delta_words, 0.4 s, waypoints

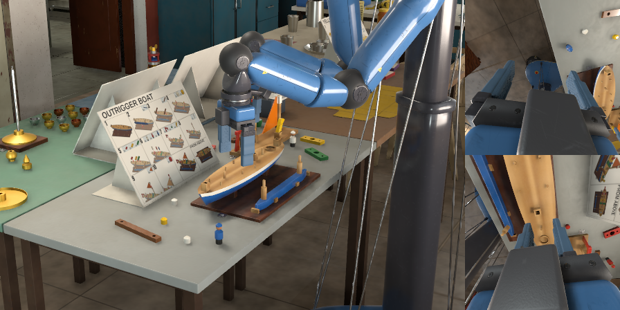R 49 694 2207, -4 100 -7, -86 0 51, 36. L 7 612 1664, 0 100 0, -49 0 87, 94. Base. Camera 901, 0 35 94, 100 0 0

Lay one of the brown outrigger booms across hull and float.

R left 74 down 10 away 131 tipnear 1 tipleft 2 L right 0 B500500500
